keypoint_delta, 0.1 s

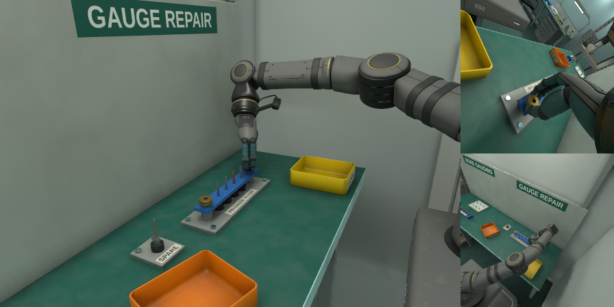R 35 289 707, -1 100 0, -11 0 -99, 19, tips 13 23 104, 20 55 105, 6 55 105. Base. Camera 1142, -1 35 94, 100 3 0

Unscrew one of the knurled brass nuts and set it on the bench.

R500499499499501484506501514t500508498i499495499m500497499
